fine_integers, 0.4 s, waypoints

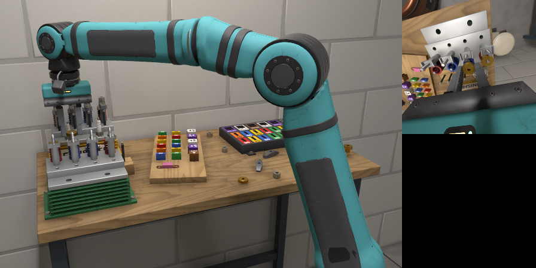R 670 425 180, 0 0 -100, 15 99 0, 27. Base. Camera -335 613 531, 82 -46 -35, -49 -87 0
67048,42518,18030,-2317,-31302,-44,2736,0,0,0

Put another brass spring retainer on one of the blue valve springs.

67106,42458,16805,-2324,-31302,-43,0,-16,12,-1
